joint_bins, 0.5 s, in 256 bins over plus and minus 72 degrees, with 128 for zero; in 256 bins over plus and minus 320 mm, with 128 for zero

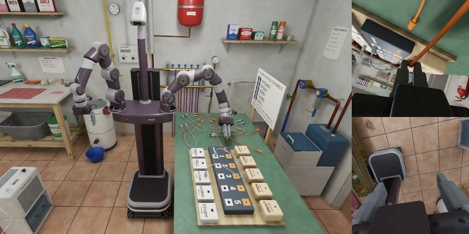R joints 31 5 1 135 0 39 -31, 284 -323 195, 0 0 -100, 0 -100 0, 94. L joints 89 38 24 94 -106 -56 -134, 248 582 94, 80 -1 -60, -17 96 -24, 12. Torso joints 771. Base. Camera 1330 242 823, -88 0 -48, -1 100 1

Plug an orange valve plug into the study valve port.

128 128 128 128 128 128 128 255 125 122 114 134 114 128 203 0 128 128 128 128
